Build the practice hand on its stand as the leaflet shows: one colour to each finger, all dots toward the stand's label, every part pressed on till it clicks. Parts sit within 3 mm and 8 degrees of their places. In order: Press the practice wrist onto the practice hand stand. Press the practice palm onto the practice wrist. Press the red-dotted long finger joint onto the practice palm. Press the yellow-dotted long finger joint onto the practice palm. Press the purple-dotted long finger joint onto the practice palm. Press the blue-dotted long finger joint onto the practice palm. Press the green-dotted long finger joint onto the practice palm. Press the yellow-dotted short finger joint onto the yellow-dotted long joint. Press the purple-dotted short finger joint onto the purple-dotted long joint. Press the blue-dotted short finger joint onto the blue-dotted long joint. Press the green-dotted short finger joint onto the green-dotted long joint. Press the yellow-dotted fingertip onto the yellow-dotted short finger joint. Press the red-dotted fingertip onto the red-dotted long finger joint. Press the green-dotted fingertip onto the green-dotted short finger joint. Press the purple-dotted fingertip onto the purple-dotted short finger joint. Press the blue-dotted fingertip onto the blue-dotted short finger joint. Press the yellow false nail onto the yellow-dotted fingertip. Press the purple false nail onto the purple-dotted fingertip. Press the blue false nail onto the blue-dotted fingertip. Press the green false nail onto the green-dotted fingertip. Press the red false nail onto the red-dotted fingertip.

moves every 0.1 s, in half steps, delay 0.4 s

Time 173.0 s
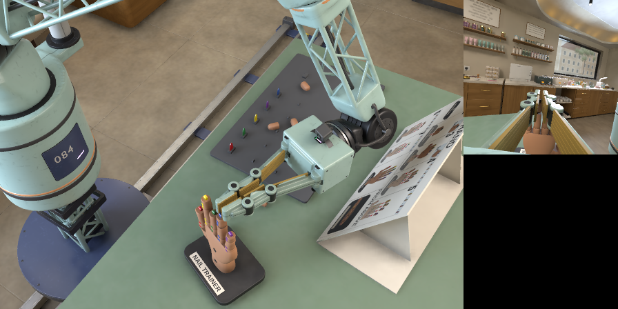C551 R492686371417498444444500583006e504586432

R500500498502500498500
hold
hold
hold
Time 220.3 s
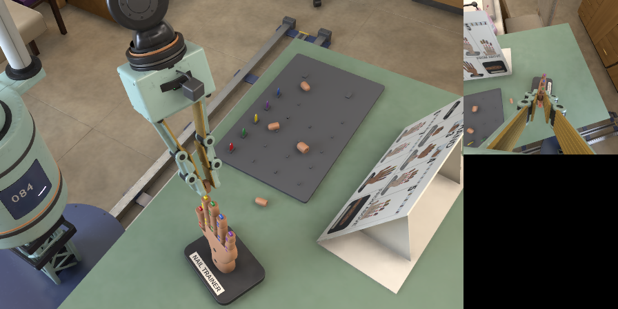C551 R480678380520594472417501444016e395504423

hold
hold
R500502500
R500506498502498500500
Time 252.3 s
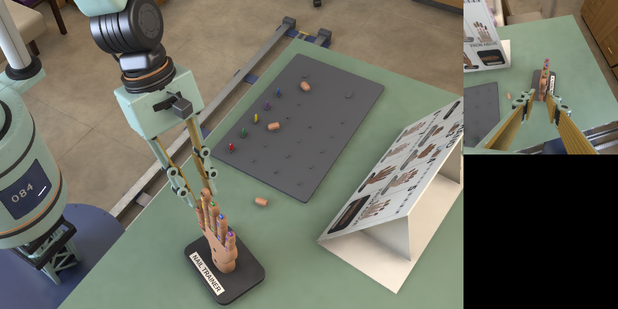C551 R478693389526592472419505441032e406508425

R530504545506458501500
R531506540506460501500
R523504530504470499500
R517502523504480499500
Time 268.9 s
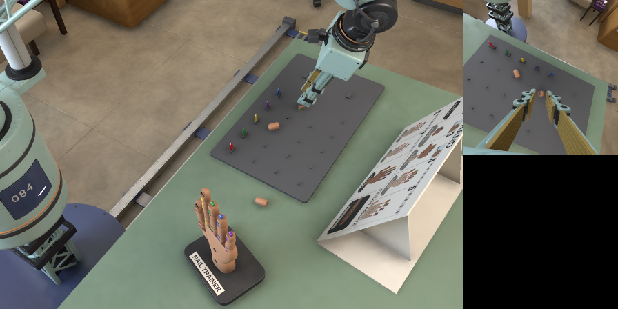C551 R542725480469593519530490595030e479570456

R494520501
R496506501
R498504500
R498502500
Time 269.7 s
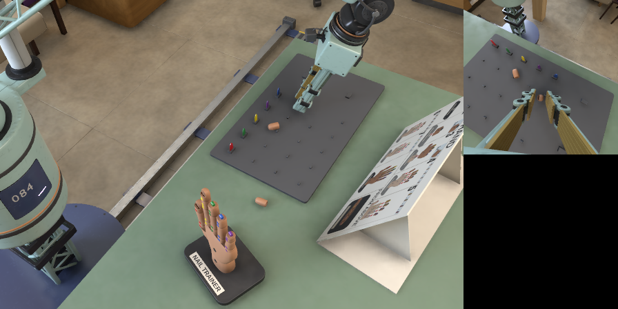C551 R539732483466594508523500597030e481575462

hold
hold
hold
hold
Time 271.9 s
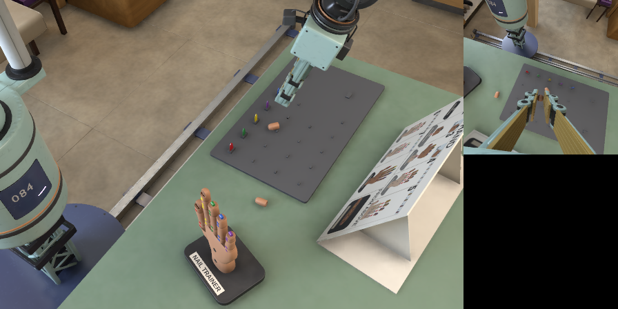C551 R522696449470594515542499591016e457541437

R451464404497516505500
R451466402499518504500
R450470400499518504500
R451470402498518502500
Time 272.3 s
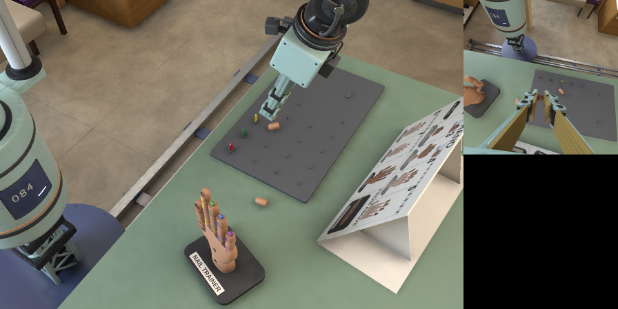C551 R512687430472594520554498584016e446532425

R453474402496518503500
R450476400496520503500
R450480400498522502500
R450484398498522502500
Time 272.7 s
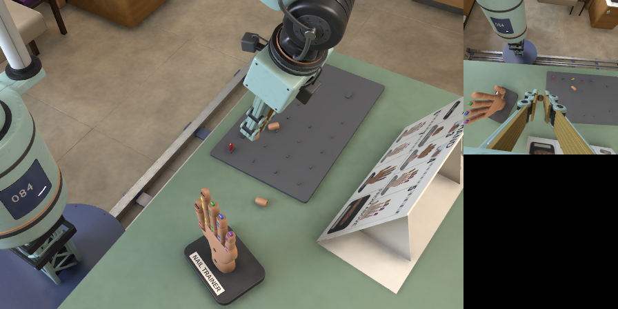C551 R502680409475594524565498576016e436526414

R450490398498522502500
R451496404496520503500
R465500432496512503500
R482502463
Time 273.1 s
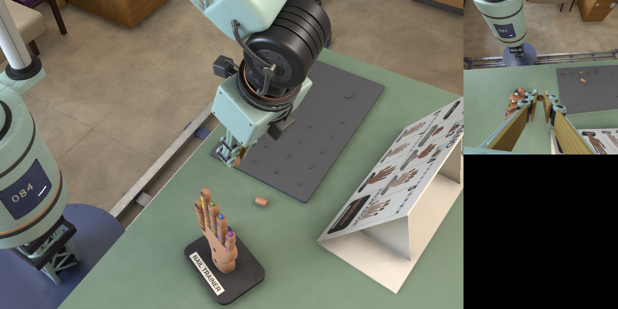C551 R492675389479594528576498565016e426522402

R493504487
R497502495
hold
hold
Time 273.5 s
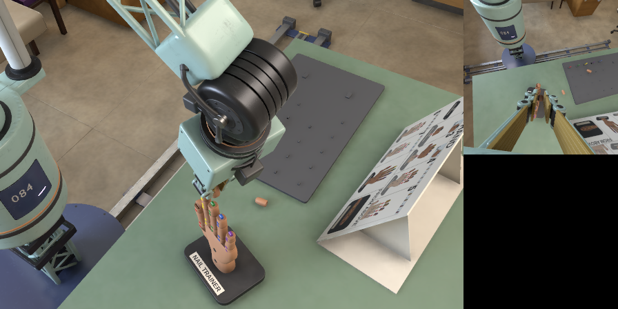C551 R485675374481594530582498557016e421521394

R500502500
hold
hold
hold
hold
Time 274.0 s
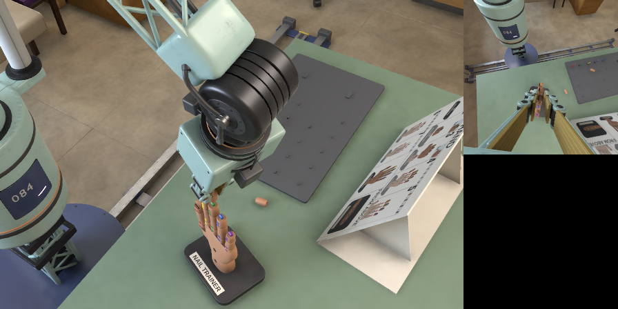C551 R484675373480594528582500557016e421522395

R500504498
R500508498
R500510498
R500510498
R500512500
R500512500
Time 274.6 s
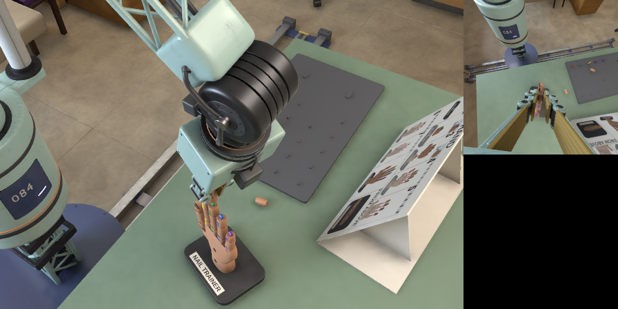C551 R484676373480594529582500557016e422522394

R500512500
R500512500
R500516500
R498518500
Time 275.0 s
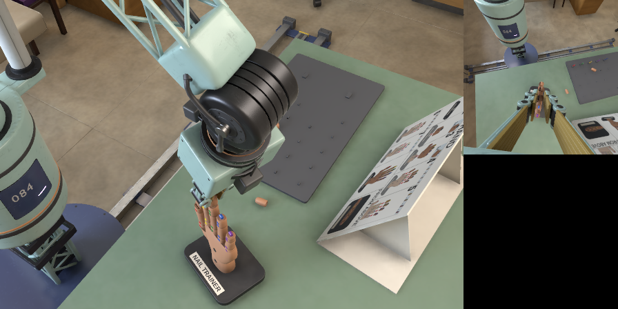C551 R484678373480594529582500557016e423523393

R498518502
R498516502
R500500500
hold
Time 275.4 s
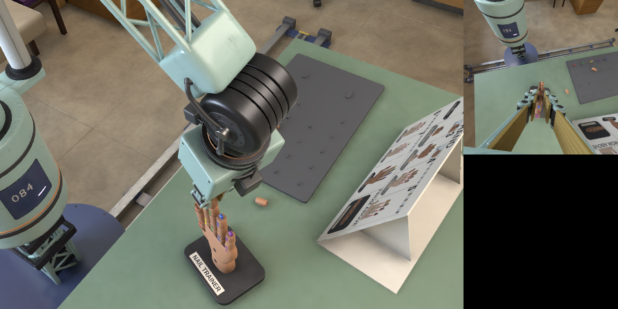C551 R484680373480594529582500557016e423523393

hold
hold
hold
hold
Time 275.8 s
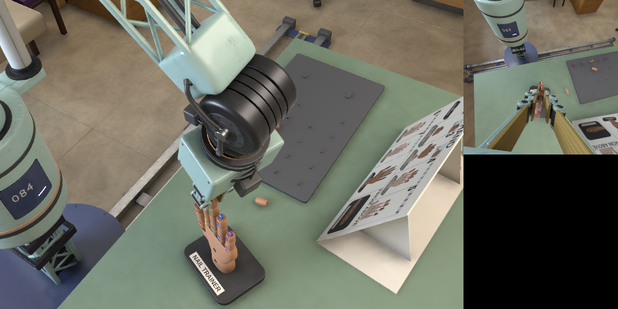C551 R484680373480594529582500557016e423523393

R500502500500500500513
hold
hold
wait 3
R502490498
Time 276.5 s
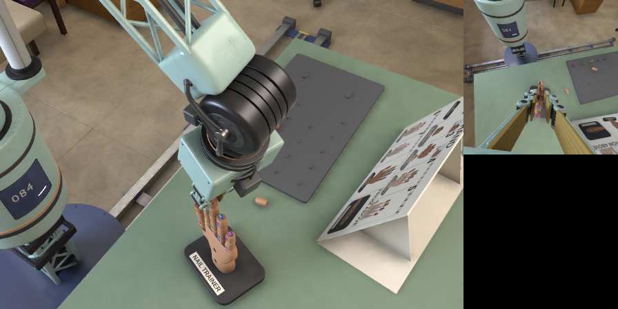C551 R484680373480594529582500557029e423523393

R504480497
R503466495500502500500
R505460495500504500500
R504462497498510498500
R504472501496518499500
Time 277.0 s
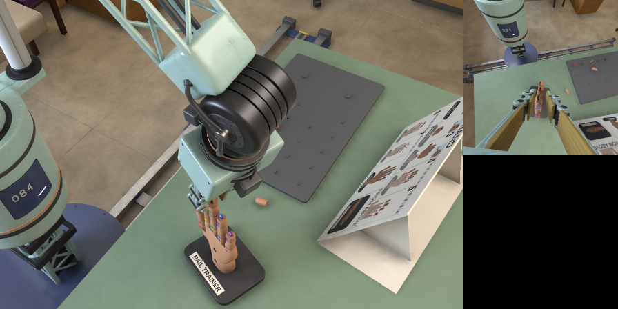C551 R484679373480594528582500557029e423523393

R503486505491528498500
R504494507491536496500
R502500512491538494500
R504502511491538494500
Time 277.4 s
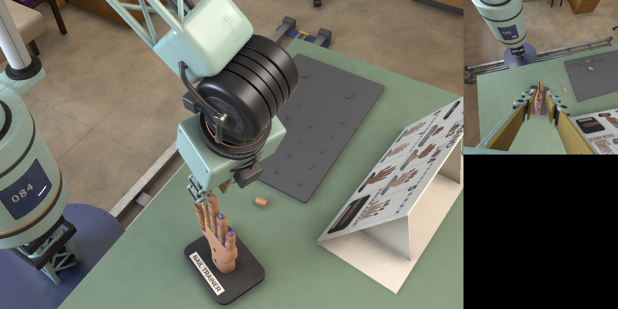C551 R485671372483594528585500553029e418519396

R503506516491538496500
R504508518493538495500
R504508518493538495500
R504510520493540495500
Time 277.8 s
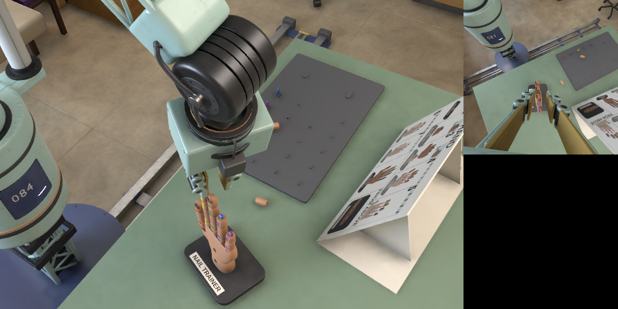C551 R486670374492596525595500530029e412515399

R505514522495540495500
R505516523495538495500
R505518523497538496500
R505520525497540496500
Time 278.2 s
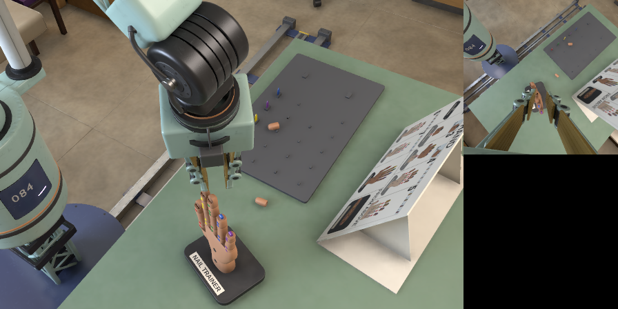C551 R486672377501598521600499502029e407512404

R503522526499540496500
R504524530499538496500
R506526529499538496500
R506528529499538496500
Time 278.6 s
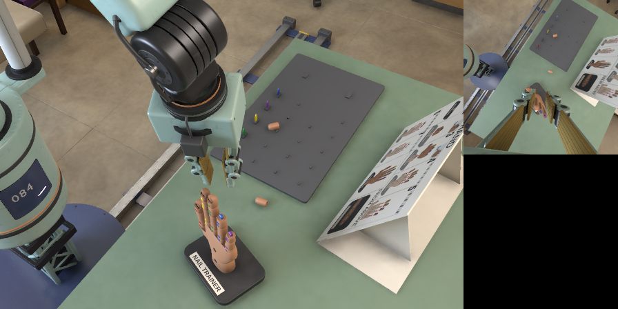C551 R488676382508598517596496474029e405510407

R507530531499538496500
R507534531501540496500
R507534531501540496500
R508534529501540496500
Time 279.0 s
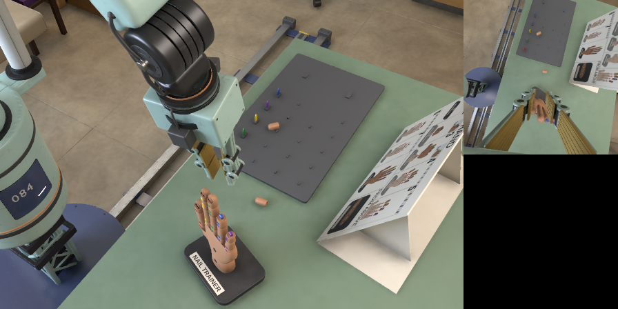C551 R489681388515598512585494447029e406510411

R509538531502538498500
R509540531504538497500
R509540531503538495500
R509540531501538496500
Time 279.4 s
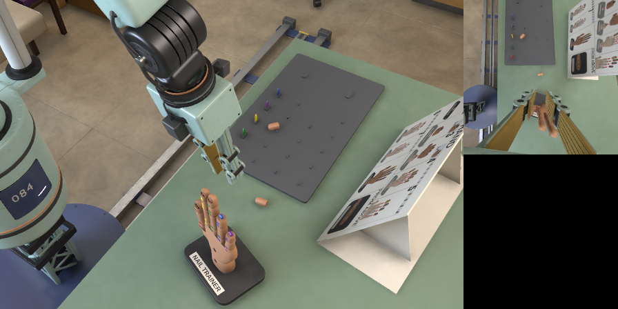C551 R490688395520598507566492425029e409510414

R510540530501538494500
R512544528503540493500
R509544525503540493500
R513542524503538493500
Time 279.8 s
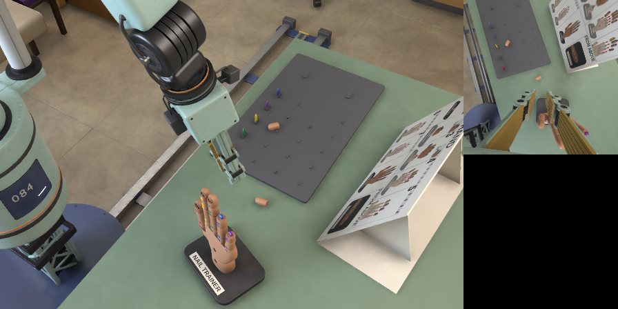C551 R492697401523597503542492410029e416513417

R513542524503538493500
R515540521503538493500
R516542519502538491500
R516542517502536491500
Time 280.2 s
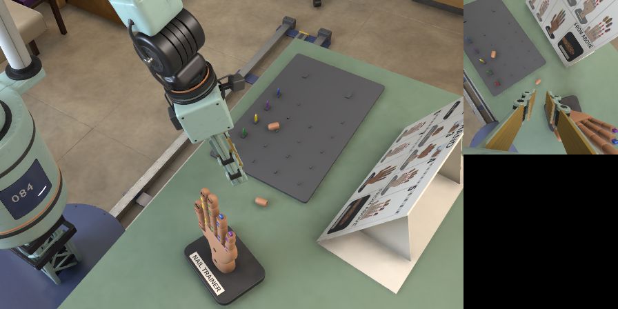C551 R494706406527596497514492401029e425518421

R517544513502536489500
R517542511502538489500
R516540507501536487500
R513536505502532489500
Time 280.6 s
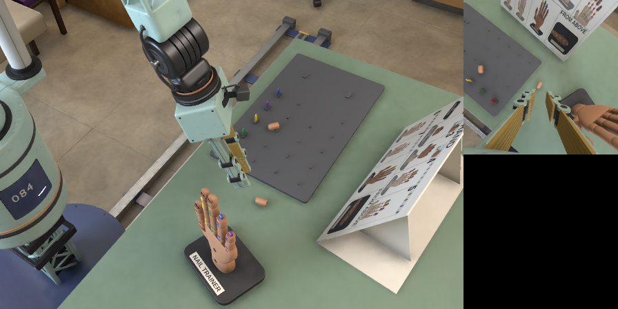C551 R497715411530595490485494401029e436524425

R511524502500522492500
R506512501499512494500
R502506500499506496500
R502508500500506498500
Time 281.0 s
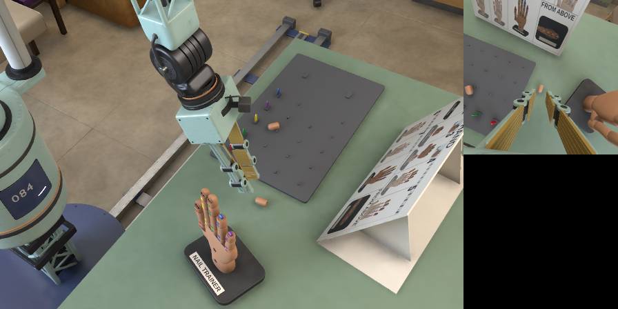C551 R500724412533593483460498409029e446532430

hold
hold
hold
hold
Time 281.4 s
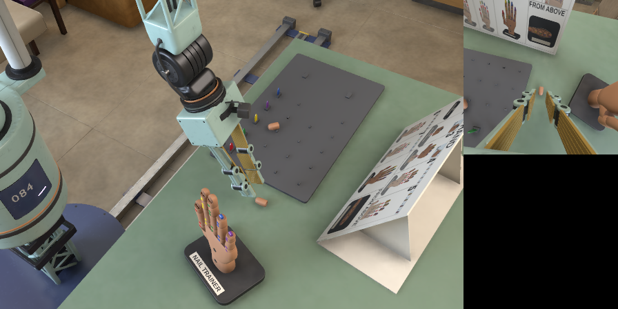C551 R502727413535591480451499413029e449534431

hold
R505518495502500498492
R511532492502498498500
R514540489
R511532494
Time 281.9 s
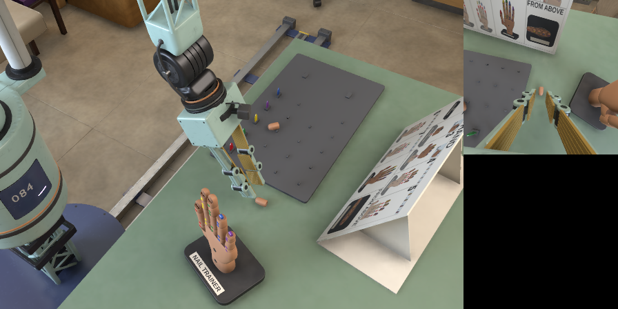C551 R502728413535591479450499413029e449534432

R509524494500500498500
R507516496
R504508499
hold
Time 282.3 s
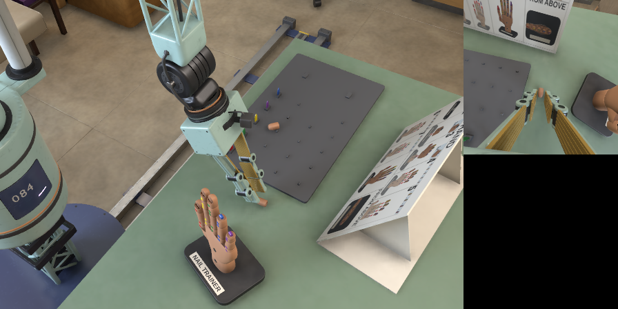C551 R503734411536591480451500413021e456540429

R502502500
hold
hold
R500500500500500500486
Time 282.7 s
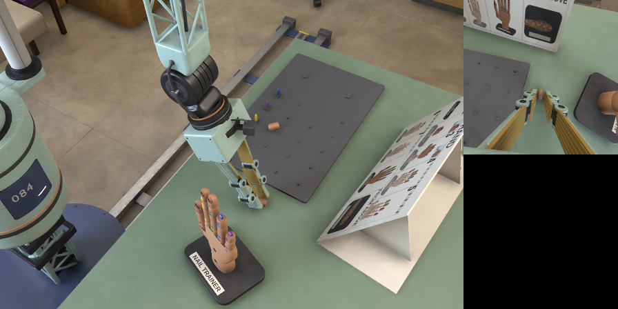C551 R505737410536591480451500413021e458543429

hold
hold
hold
hold
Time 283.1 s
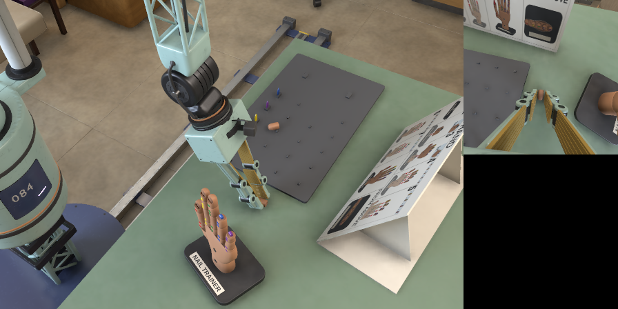C551 R505737410536591480451500413021e458543429

hold
hold
hold
R500494500
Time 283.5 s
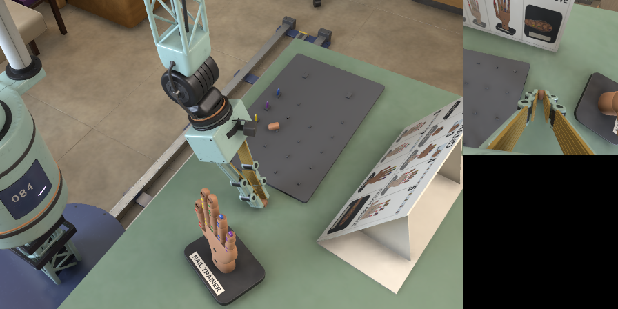C551 R505737410536591480451500413015e458543429

R500486500498498500500
R498478502494492501500
R499478504490484502500
R499482504486476501500
R501488506480472502500
R502492508478470503500
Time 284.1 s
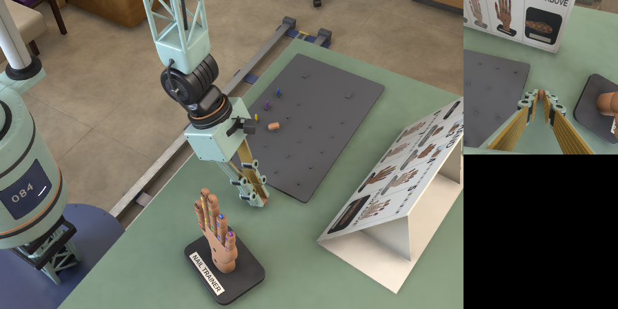C551 R505734410537591479453499412015e456541429

R500494508477470505500
R500494508477470505500
R500494510477468505500
R501496512477470507500
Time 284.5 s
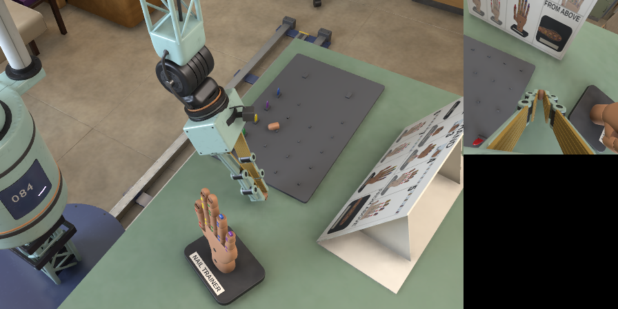C551 R505731412539589476471487405015e455539433

R501496512477470507500
R501496514477470507500
R501496514477470507500
R501496514477470507500
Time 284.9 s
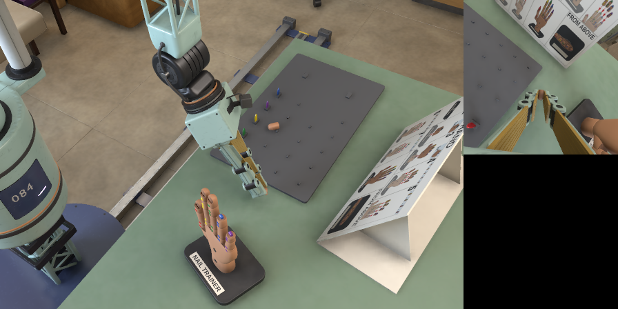C551 R505730414542586471494471405015e456540438

R499498515475472507500
R499496516475472507500
R501498516475472509500
R501498514475472509500
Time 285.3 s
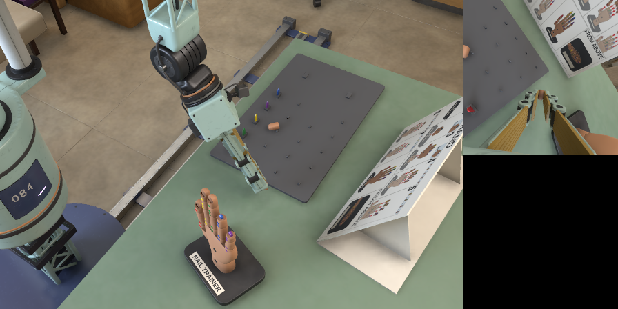C551 R505729417544583467517456412015e457541444

R501498514475472509500
R501498516475472509500
R499498516474472512500
R499500516474474512500
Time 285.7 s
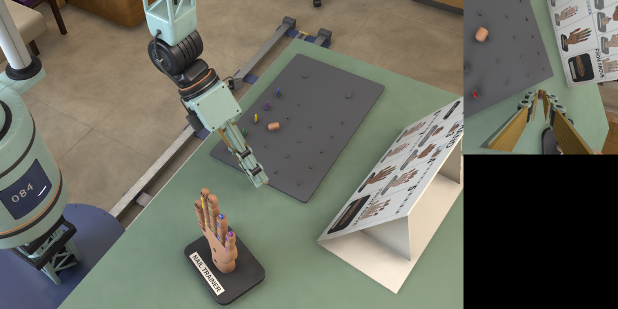C551 R505729420547580462537443427015e459543451

R499500516473474510500
R501500516473474510500
R501500516474474512500
R499500515474476512500
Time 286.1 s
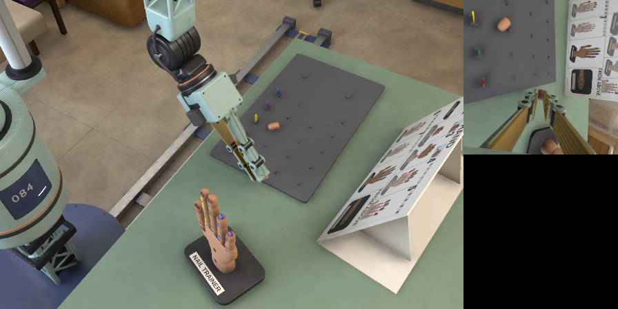C551 R505728423549576458555436447015e460546458

R501502514474476512500
R501502514474476512500
R501500516472476514500
R499502515472476514500
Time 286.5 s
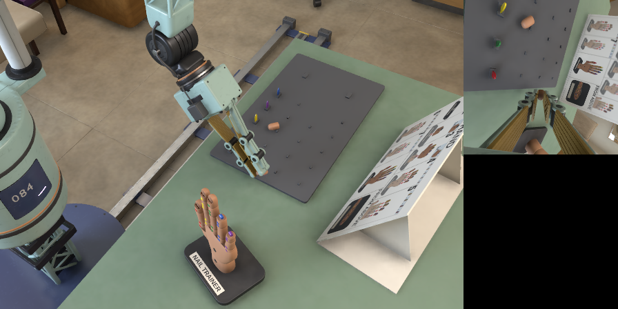C551 R505728426551572454569433472015e462549465

R501504514472476514500
R501504512472478512500
R501502514472478512500
R501502514470478514500
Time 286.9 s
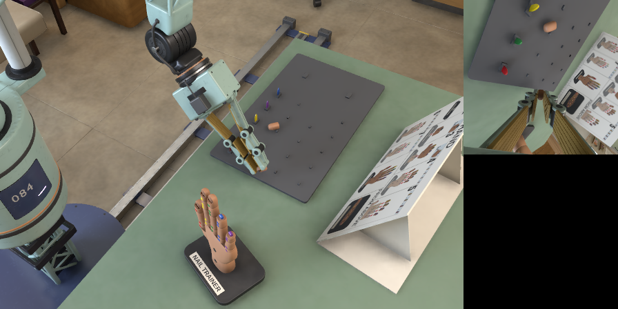C551 R505728429553568450578437498015e463553473

R501504512470478514500
R501502512470480514500
R500504510470480514500
R500504510471480516500
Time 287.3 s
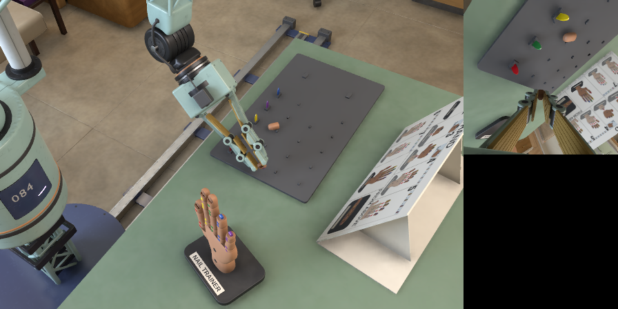C551 R505729432555563445582448523015e465558480

R500504508471482516500
R500506508471482516500
R500506508469482517500
R501506506470484514500
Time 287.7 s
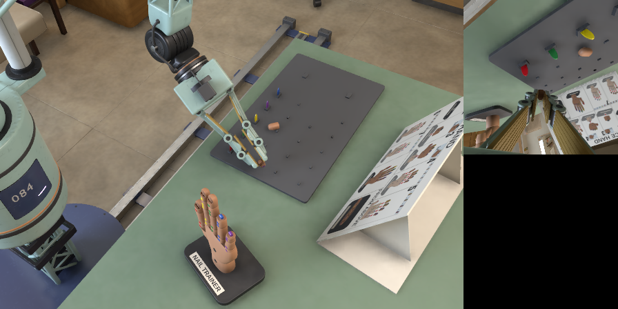C551 R506730434557558441582464545015e467563487

R501504504472486514500
R501504504480490510500
R498504502487494507500
R498512500
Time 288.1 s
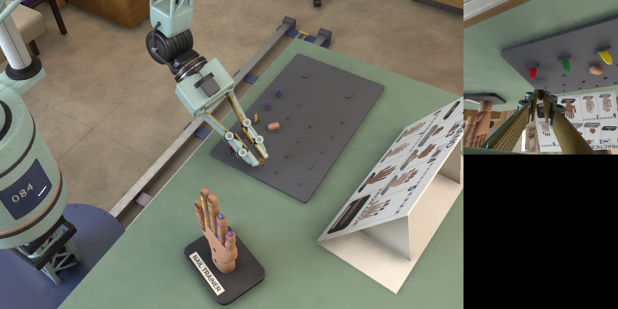C551 R505731436558552437578486561015e469570494

R500518500498498500500
R500516500
R500512500
R500508500
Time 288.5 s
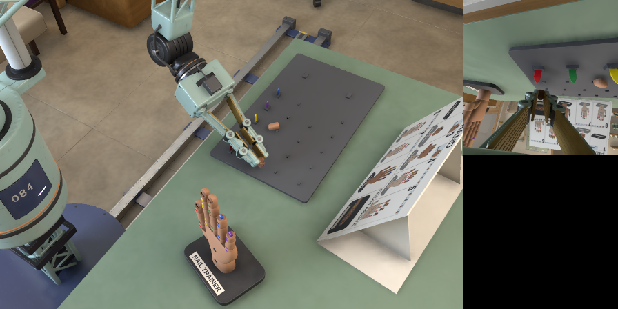C551 R505732436559548435575497566015e470574498

R500506500
hold
R500502500
hold
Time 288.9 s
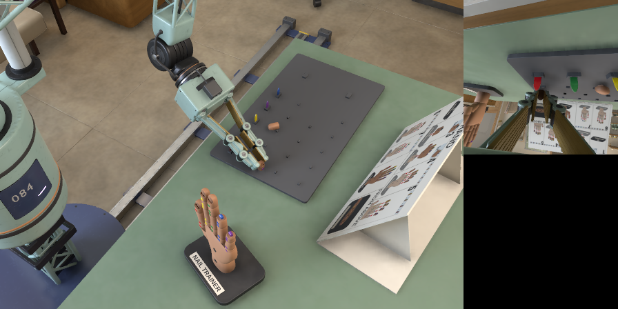C551 R505735436559548435575497566015e472578499

hold
R500502500500500500513
hold
hold
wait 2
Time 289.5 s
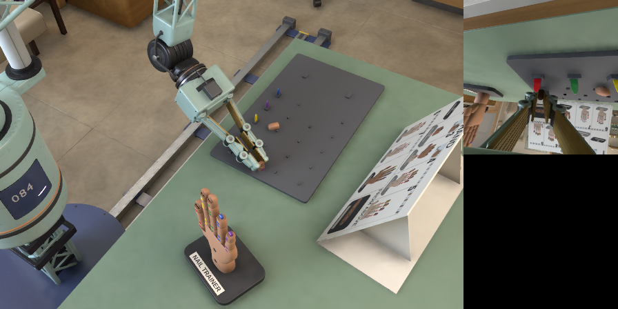C551 R505735436559548435575497566015e472578499

hold
hold
hold
R495496505
